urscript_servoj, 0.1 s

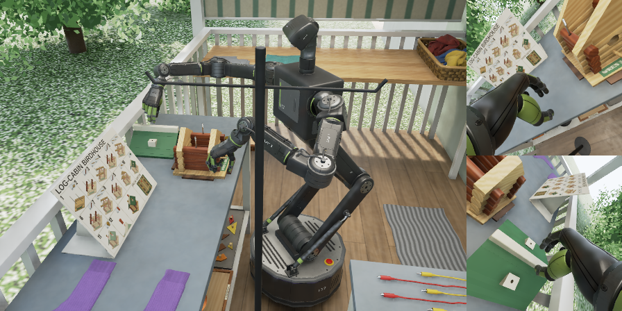R joints 83 57 -73 66 104 -66 -56, 602 -381 154, 18 -11 -98, 55 83 0, 38, tips 15 21 124, 24 73 125, 6 74 125, -10 40 66, -21 39 59. L joints 69 50 -64 121 61 -75 33, 463 132 131, 3 3 -100, -84 54 -1, 37, tips 15 -21 124, 24 -73 125, 7 -73 125, -10 -40 66, -21 -39 60. Torso joints 386. Base. Camera 881 1273 942, -32 -79 -53, -92 39 -3
servoj([1.4481, 0.9900, -1.2686, 1.1482, 1.8095, -1.1563, -0.9709]) # right
rq_move(155) # right
set_thumb([0.015, 0.021, 0.124]) # right
set_index([0.024, 0.073, 0.125]) # right
set_middle([0.006, 0.074, 0.125]) # right
set_ring([-0.010, 0.040, 0.066]) # right
set_little([-0.021, 0.039, 0.059]) # right
servoj([1.1993, 0.8687, -1.1143, 2.1082, 1.0594, -1.3019, 0.5813]) # left
rq_move(156) # left
set_thumb([0.015, -0.021, 0.124]) # left
set_index([0.024, -0.073, 0.125]) # left
set_middle([0.007, -0.073, 0.125]) # left
set_ring([-0.010, -0.040, 0.066]) # left
set_little([-0.021, -0.039, 0.060]) # left
set_torso([0.386])
set_base([0.000, 0.000, 0.0000])

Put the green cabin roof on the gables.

servoj([1.4251, 0.9928, -1.2655, 1.1540, 1.8125, -1.1423, -0.9903]) # right
set_little([-0.022, 0.039, 0.060]) # right
rq_move(157) # left
set_ring([-0.010, -0.040, 0.065]) # left
set_base([0.000, 0.000, 0.0001])
